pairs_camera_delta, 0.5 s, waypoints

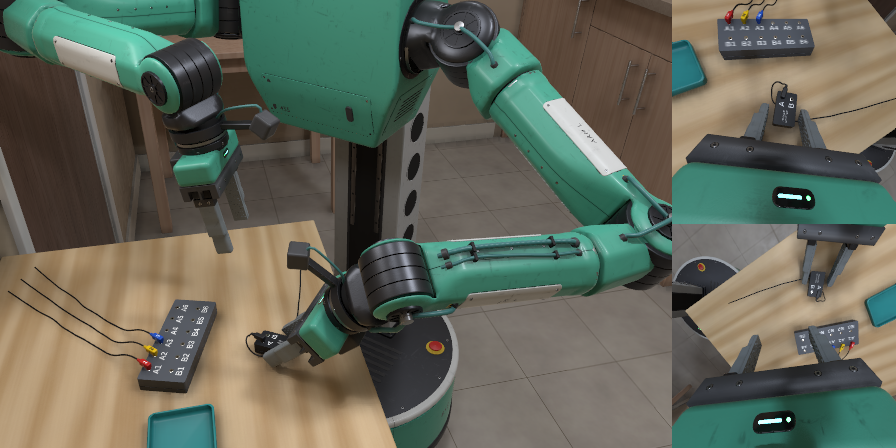R -139 4 793, 19 84 51, -13 54 -83, 70. L -68 156 780, -64 46 62, 38 -51 77, 44. Camera 578, 1 -84 -55

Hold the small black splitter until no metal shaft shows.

R: position x=+0 y=+0 z=+0 | L: position x=+27 y=-33 z=-25 grip=+29
